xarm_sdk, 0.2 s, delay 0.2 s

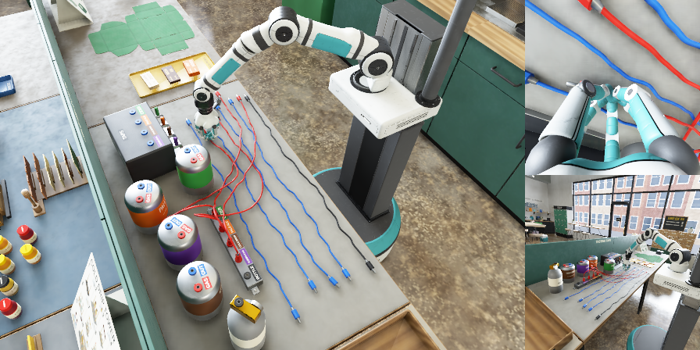R 623 -300 16, 0 0 -100, 33 94 0, 6, tips 0 -12 146, 0 -1 138, 8 8 145, -6 8 144, -12 -3 146. Base. Camera 1008 910 1285, -30 -56 -78, -88 47 0
arm.set_servo_cartesian([623.0, -300.0, 16.4, -180.0, 0.2, 160.5])
arm.set_gripper_position(30)
arm.move_thumb(0.0, -11.9, 145.6)
arm.move_index(0.0, -0.9, 138.4)
arm.move_middle(7.8, 7.6, 145.1)
arm.move_ring(-6.0, 7.5, 144.2)
arm.move_little(-12.3, -2.9, 145.5)
base.move(0.0, 0.0, 0.0)

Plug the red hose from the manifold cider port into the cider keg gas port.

arm.set_servo_cartesian([622.6, -299.5, 47.6, -180.0, 0.1, 160.5])
arm.set_gripper_position(0)
arm.move_thumb(0.0, -3.9, 140.6)
arm.move_index(2.0, -0.9, 139.5)
arm.move_middle(-0.3, -0.4, 138.1)
arm.move_ring(0.0, -0.5, 138.2)
arm.move_little(0.7, 0.2, 138.5)
base.move(-0.1, -0.2, 0.0)
